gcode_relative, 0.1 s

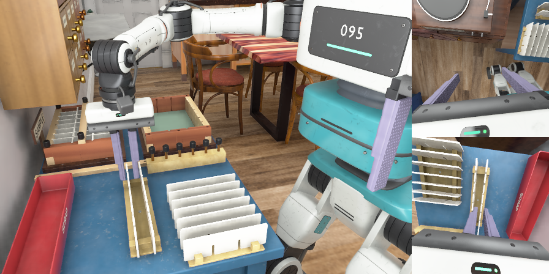R 531 -207 853, -1 0 -100, 97 -26 -1, 18. L 330 290 1029, 0 0 -100, 0 -100 0, 128. Base. Camera 676 406 1263, -43 -77 -47, -87 49 0

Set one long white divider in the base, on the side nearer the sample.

T1 G91 G1 X0.5 Y0.9 Z-5.9
